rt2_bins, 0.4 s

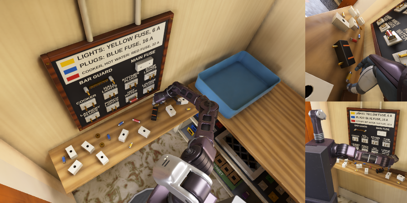R 457 -470 833, 20 -13 -97, 53 85 0, 26, tips 12 13 104, 13 66 105, 5 37 62, -8 34 56, -18 33 50. Base. Camera 95 136 1906, 31 -46 -83, -76 -65 8

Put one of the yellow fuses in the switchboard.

0 130 128 116 134 135 136 174 128 128 128 128 128 128 128 128 128 128 128 128 128 128 128 128 128 128
